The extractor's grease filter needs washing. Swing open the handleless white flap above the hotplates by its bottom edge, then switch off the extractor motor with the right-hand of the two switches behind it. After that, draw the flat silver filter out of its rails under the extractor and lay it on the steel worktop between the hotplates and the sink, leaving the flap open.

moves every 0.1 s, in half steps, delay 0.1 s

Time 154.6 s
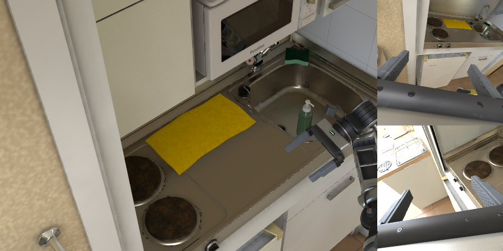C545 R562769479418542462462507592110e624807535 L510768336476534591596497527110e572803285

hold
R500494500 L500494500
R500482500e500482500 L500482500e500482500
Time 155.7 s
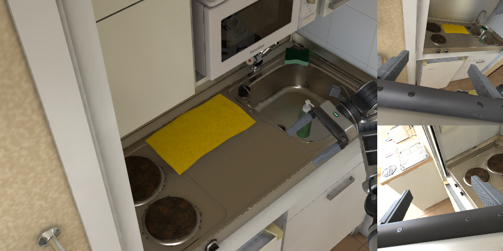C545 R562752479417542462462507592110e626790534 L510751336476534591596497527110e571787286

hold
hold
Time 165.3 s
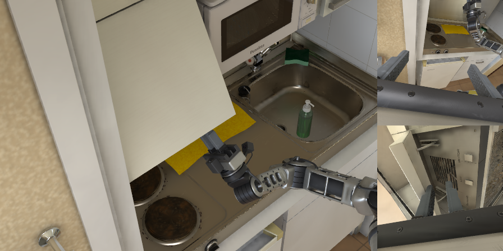C545 R499733485446425538452565559022e569814508 L510750336476534591596497527110e572785285

hold
hold
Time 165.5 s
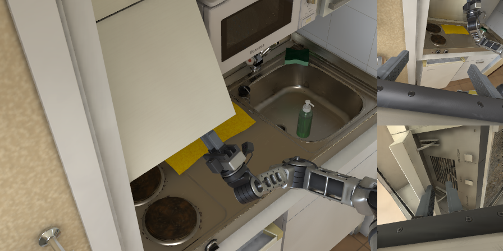C545 R499733485446425538452565559022e569814508 L510750336476534591596497527110e572785285

hold
hold
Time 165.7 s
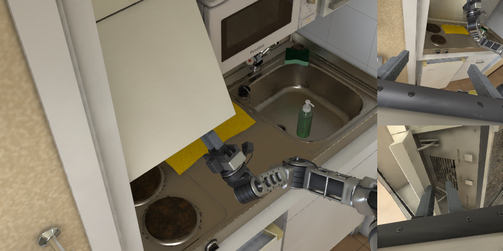C545 R499733485446425538452565559022e569814508 L510750336476534591596497527110e572785285

hold
hold
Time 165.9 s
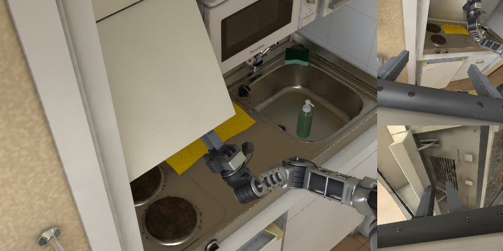C545 R499733485446425538452565559022e569814508 L510750336476534591596497527110e572785285

hold
hold
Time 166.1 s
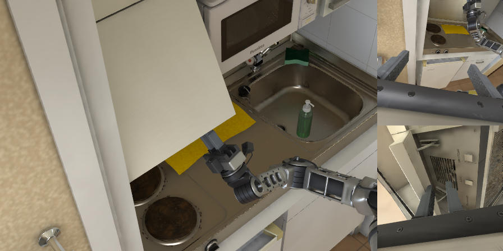C545 R499733485446425538452565559022e569814508 L510750336476534591596497527110e572785285

hold
hold
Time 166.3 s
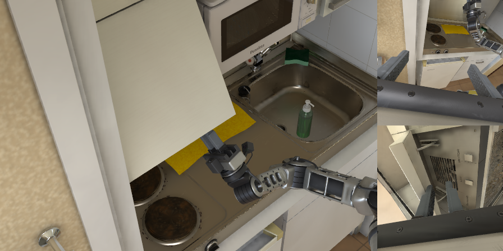C545 R499733485446425538452565559022e569814508 L510750336476534591596497527110e572785285

hold
hold
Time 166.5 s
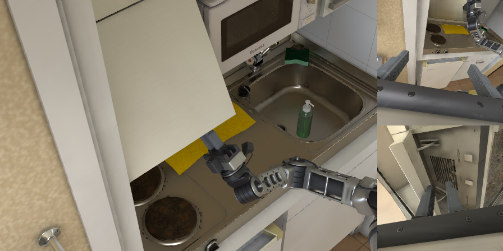C545 R499733485446425538452565559022e569814508 L510750336476534591596497527110e572785285

hold
hold
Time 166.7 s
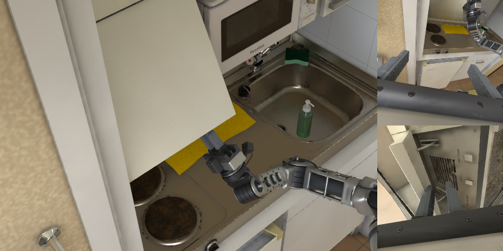C545 R499733485446425538452565559022e569814508 L510750336476534591596497527110e572785285

hold
hold
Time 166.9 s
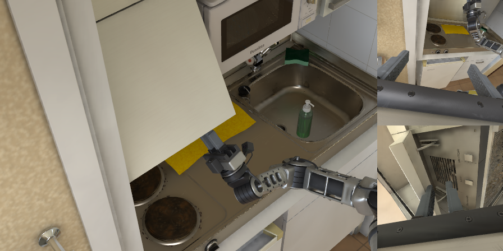C545 R499733485446425538452565559022e569814508 L510750336476534591596497527110e572785285

hold
R495504504
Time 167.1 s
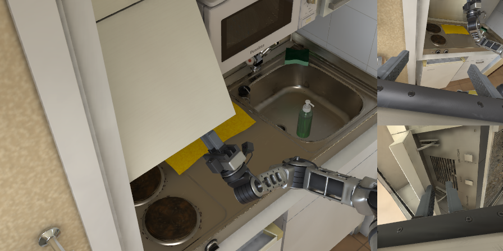C545 R499733485446425538452565559022e569814508 L510750336476534591596497527110e572785285

R478520520499498497500
R460534538497498493500e515502514
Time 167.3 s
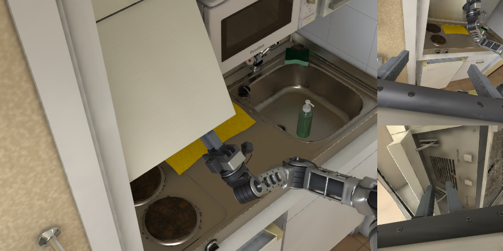C545 R497735486445425538452565559022e570815509 L510750335476534591596497527110e572785285

R443518554496496491500
R431492561496494491500
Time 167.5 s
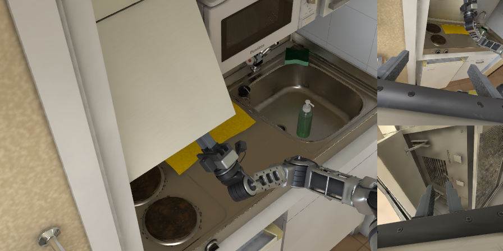C545 R493738491443427538453567558022e571815510 L510750336476534591596497527110e572785285

R430470563495494490500
R436456557493496489500
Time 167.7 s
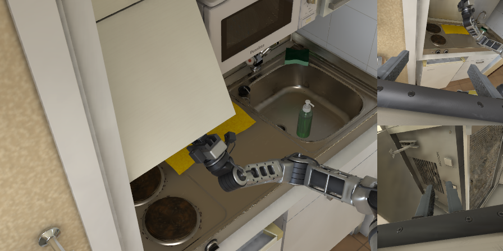C545 R485736498440430538454569556022e570812510 L510750336476534591596497527110e572785285

R451436545491496488500
R467424531491496488500
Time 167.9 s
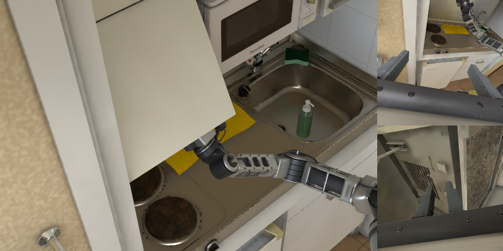C545 R477728505436435540457574552022e566805509 L509750336476534591596497527110e572785285

R478446520
R486478515498500496500
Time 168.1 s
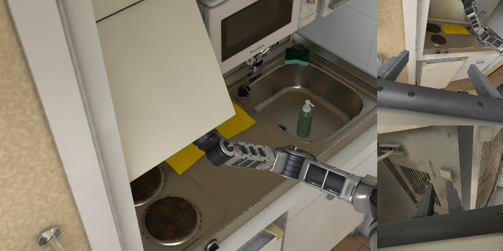C545 R475722507434437540459576550022e565802508 L510750336476534591596497527110e572785285

R486494515497500498500
R489494514
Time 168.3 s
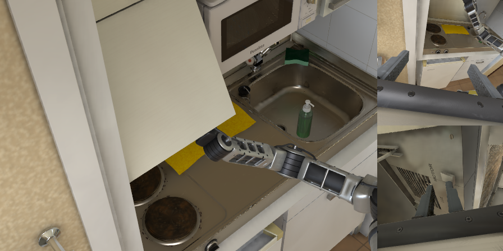C545 R473721508433438541460577550022e563799507 L509750336476534591596497527110e572785285

R492496509
hold
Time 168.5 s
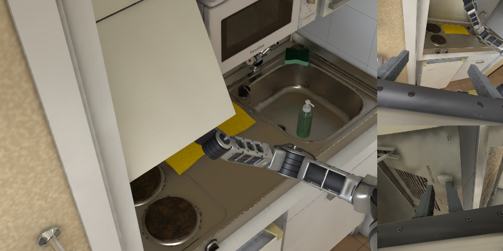C545 R473721509433439541460577549022e563799507 L510750335476534591596497527110e572785285

hold
hold
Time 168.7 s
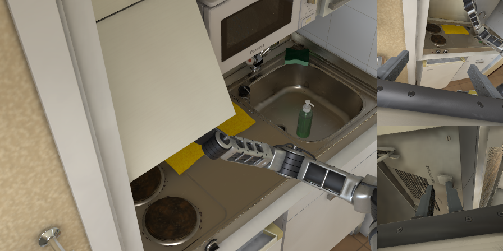C545 R473721509433439542460577549021e563799506 L510750335476534591596497527110e572785285

hold
hold
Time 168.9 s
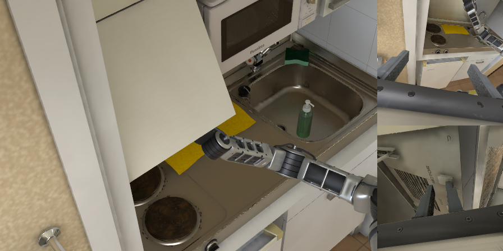C545 R473721509433439542460577549021e563799506 L510750336476534591596497527110e572785285

hold
hold
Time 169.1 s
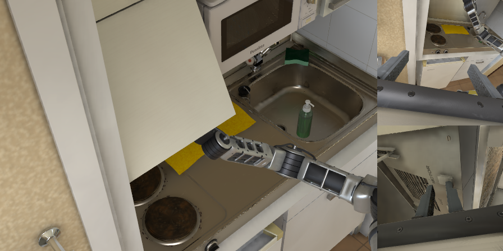C545 R473721509433439542460577549021e563799506 L510750336476534591596497527110e572785285

hold
hold
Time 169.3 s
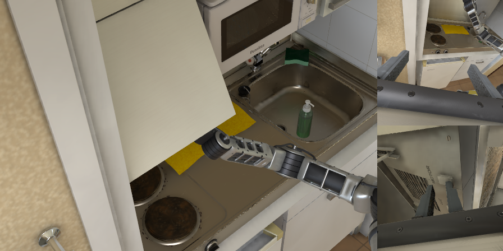C545 R473721509433439542460577549021e563799506 L510750336476534591596497527110e572785285

hold
hold
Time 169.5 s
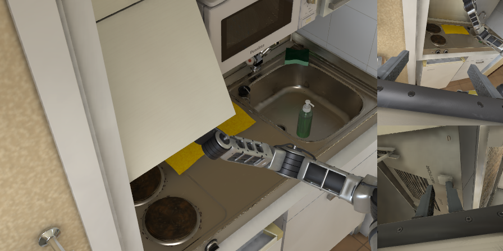C545 R473721509433439542460577549021e563799506 L510750336476534591596497527110e572785285

hold
hold
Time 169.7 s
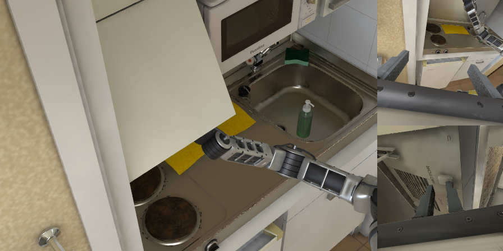C545 R473721509433439542460577549021e563799506 L510750336476534591596497527110e572785285

hold
hold
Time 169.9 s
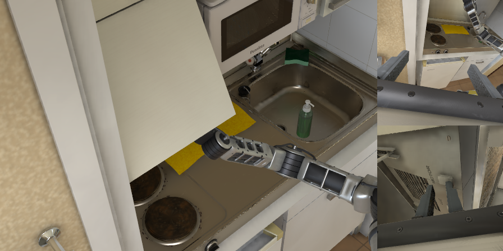C545 R473721509433439542460577549021e563799506 L510750336476534591596497527110e572785285

hold
hold
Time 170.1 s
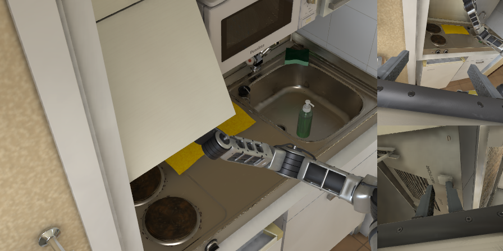C545 R473721509433439542460577549021e563799506 L510750336476534591596497527110e572785285

hold
hold
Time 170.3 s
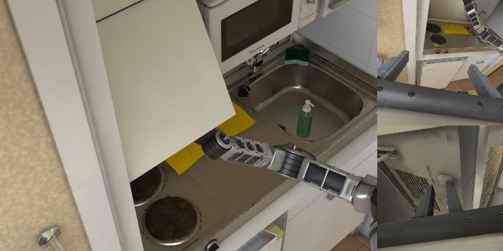C545 R473721509433439542460577549021e563799506 L510750336476534591596497527110e572785285

hold
hold
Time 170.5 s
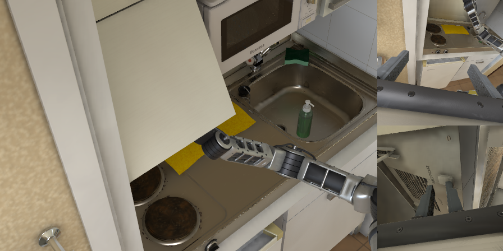C545 R473721509433439542460577549021e563799506 L510750336476534591596497527110e572785285

hold
hold
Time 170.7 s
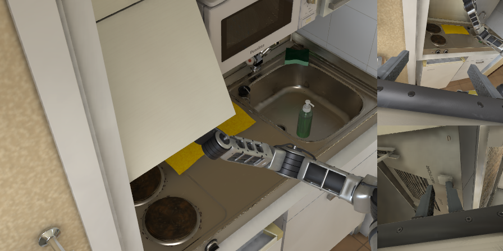C545 R473721509433439542460577549021e563799506 L510750336476534591596497527110e572785285

hold
hold
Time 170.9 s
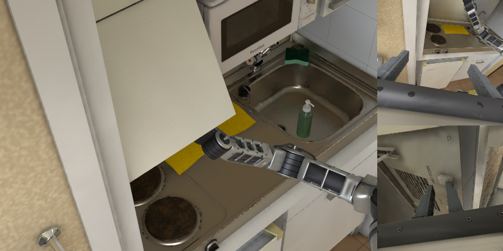C545 R473721509433439542460577549021e563799506 L510750336476534591596497527110e572785285

hold
hold
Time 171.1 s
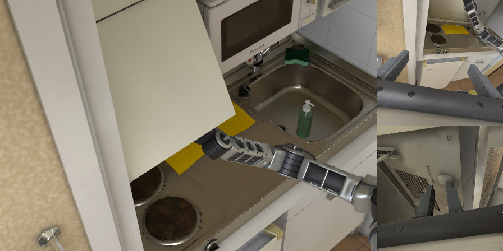C545 R473721509433439542460577549021e563799506 L510750336476534591596497527110e572785285

hold
R489522479491500492500
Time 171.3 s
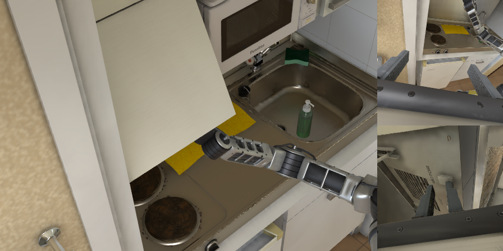C545 R473721509433439542460577549021e563799506 L510750336476534591596497527110e572785285

R481546455482498484500e486504482
R462556443481498481500
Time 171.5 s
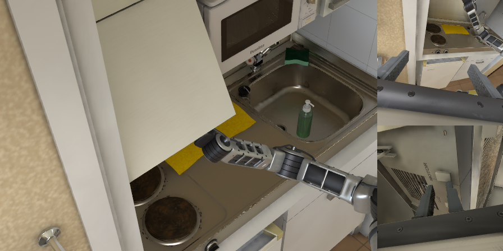C545 R471724506430444544463581545022e562799505 L510750336476534591596497527110e572785285

R452546451480498483500
R442540461477498481500
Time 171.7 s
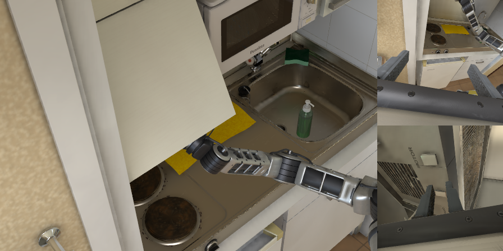C545 R467730500426452548469587539022e560799502 L509750336476534591596497527110e572785285

R438532478477498481500
R451518500483498485500
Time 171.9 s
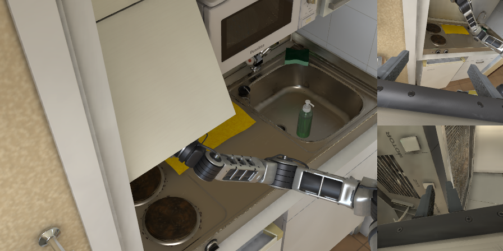C545 R458735496422464552476593529022e554797493 L509750336476534591596497527110e572785285

R466506524489500491500
R473498535492500495500
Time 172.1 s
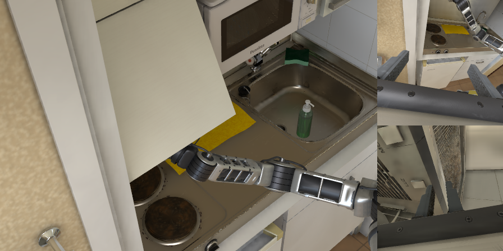C545 R455735497421469553479595525022e553795491 L509750336476534591596497527110e572785285

R475498532494500494500
R486500519
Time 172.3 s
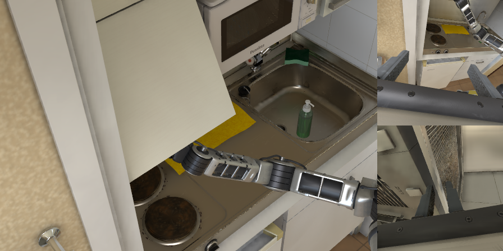C545 R452735501421472554481596522022e552793490 L510750336476534591596497527110e572785285

hold
hold
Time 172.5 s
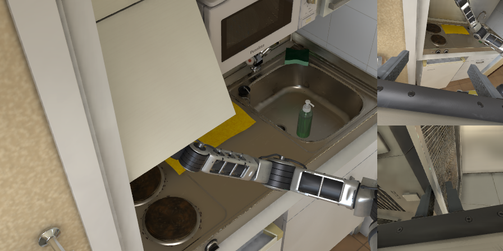C545 R451735503420473554482596522022e552791490 L510750336476534591596497527110e572785285

hold
R500500500500500500478
hold
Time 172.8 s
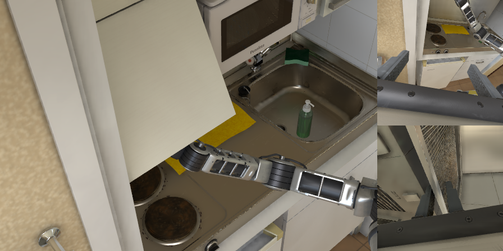C545 R451735503420473554482596522022e552791490 L510750336476534591596497527110e572785285

hold
hold
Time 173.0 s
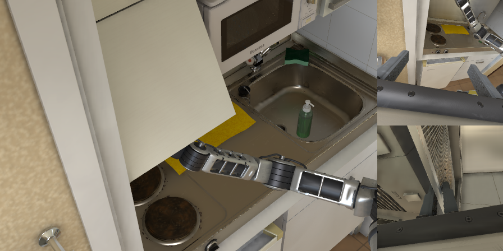C545 R451735503420474554483596521011e552790489 L510750336476534591596497527110e572785285

hold
hold
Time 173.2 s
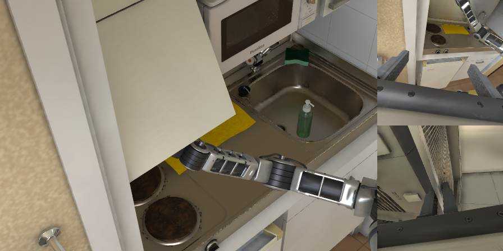C545 R451735503420475554483597520011e552790489 L510750336476534591596497527110e572785285

R512502484510500506500
R527502465514500511500
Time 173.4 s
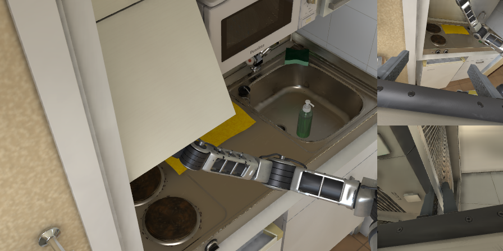C545 R451735503420475554483597520010e552791490 L510750336476534591596497527110e572785285

R535504451521500515500
R538502446524500518500
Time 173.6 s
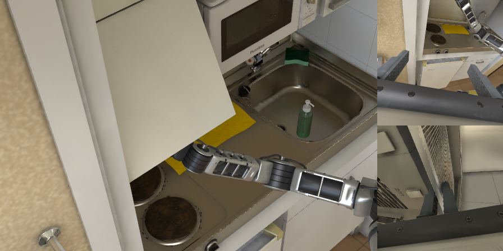C545 R455735499421471553480595523012e553795491 L510750336476534591596497527110e572785285

R543504442524500518500
R548506438522500518500
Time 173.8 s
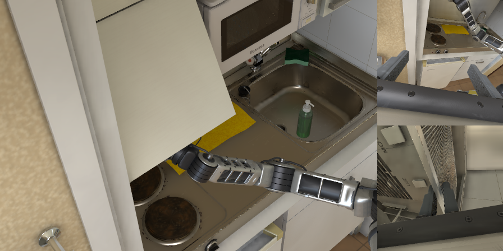C545 R458736495422465552477593528013e553797492 L509750336476534591596496527110e572785285

R549508436519498514500
R548512438514498511500
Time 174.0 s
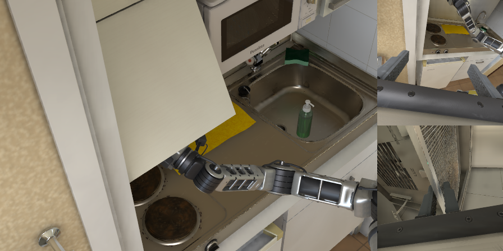C545 R464737487424457549472590534015e555803493 L509750336476534591596496527110e572785285

R548516443509500508500e508524505
R548520443
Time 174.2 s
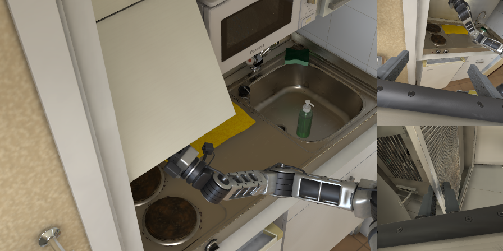C545 R468738482425455548470588537015e555804493 L509750336476534591596496527110e572785285

R543526447
R539534453
